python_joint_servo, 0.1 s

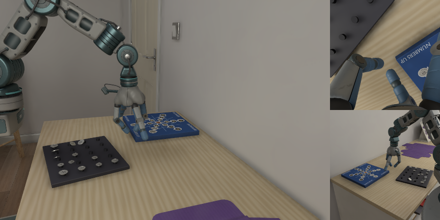R joints 56 -39 30 101 -2 47 -21, 550 -251 69, 4 1 -100, 100 9 4, 14, tips 0 -16 157, 124 0 138, 0 16 157, -124 0 138. Torso joints 548. Base. Camera 321 -1077 403, 38 88 -29, 92 -39 3
arm.servo_j([0.977, -0.683, 0.521, 1.757, -0.027, 0.823, -0.360])
arm.gripper.move(0.014)
arm.move_thumb(0.000, -0.016, 0.157)
arm.move_index(0.124, 0.000, 0.138)
arm.move_middle(0.000, 0.016, 0.157)
arm.move_ring(-0.124, 0.000, 0.138)
torso.move(0.548)
base.move(0.000, 0.000, 0.000)

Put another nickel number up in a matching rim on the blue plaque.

arm.servo_j([1.043, -0.649, 0.515, 1.762, -0.015, 0.841, -0.464])
